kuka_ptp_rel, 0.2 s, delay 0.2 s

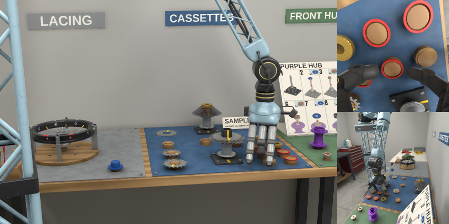R joints -41 87 -27 80 67 30 102, 690 246 19, 0 0 -100, -60 -80 0, 47, tips 0 -36 158, 30 122 159, 0 34 160, -30 125 157. Torso joints 926. Base. Camera -48 -920 489, 32 92 -24, 94 -33 -2

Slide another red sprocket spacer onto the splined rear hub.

GRIP(27.9)
SET_thumb({thumb_x 0.0, thumb_y 0.8, thumb_z 0.1})
SET_middle({middle_x 0.0, middle_y -0.8, middle_z 0.0})
